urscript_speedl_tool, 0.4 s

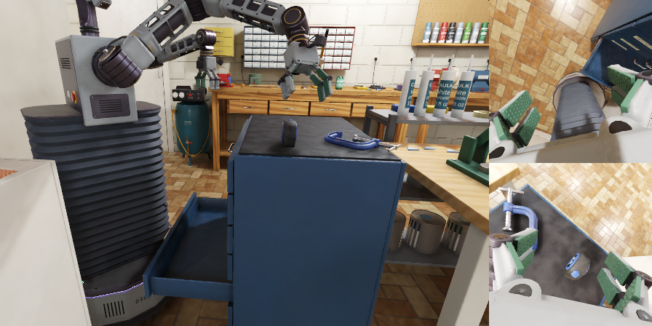R 174 70 767, 12 82 -56, -94 -8 -32, 104. L -182 105 1406, 0 100 0, 64 0 -77, 112. Camera 1091, 1 33 94, 100 -2 0

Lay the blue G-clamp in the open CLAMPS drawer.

speedl(in_tool([0.044, -0.197, 0.105, 0.48, 0.30, -0.36]), a=5) # right
rq_move(19) # right
speedl(in_tool([0.000, 0.000, 0.000, 0.00, 0.00, 0.00]), a=5) # left
rq_move(0) # left
